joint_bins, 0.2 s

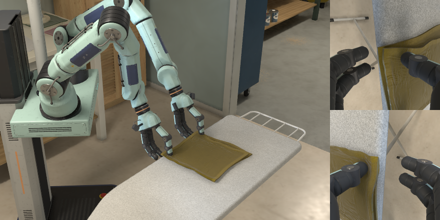R joints 12 35 8 143 73 -62 174, 482 -345 881, 40 -40 -83, -58 58 -56, 53, tips 0 -40 177, 15 36 178, -15 36 178. L joints -41 62 -11 96 22 0 146, 626 -215 891, 40 -40 -82, 59 -58 57, 50, tips 0 37 177, 15 -36 178, -15 -36 178. Torso joints 556. Camera 419 -1880 1950, 4 87 -49, 100 -5 0

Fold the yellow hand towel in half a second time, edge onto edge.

128 128 128 128 128 128 128 62 128 129 127 128 128 128 128 128 128 128 128 128 128 128 128 128 84 128 128 128 128 128 128 128 128 128 128
